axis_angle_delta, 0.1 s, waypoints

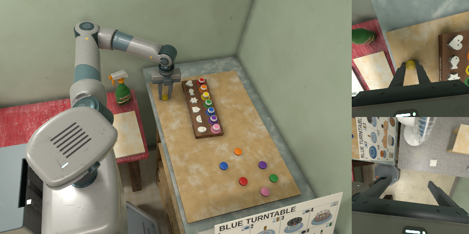R 344 -494 1341, 0 0 -100, 0 -100 0, 128. L 384 523 887, -1 0 -100, 100 -7 -1, 34. Base. Camera 167 -302 1888, 19 56 -81, 97 -24 6

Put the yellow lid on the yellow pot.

right position: 0.0 0.0 0.0
left position: 4.6 -1.1 4.7; rotation: 0.02 -0.64 0.77 0.3; gripper: 2.9
base: 0.0 0.0 0.0
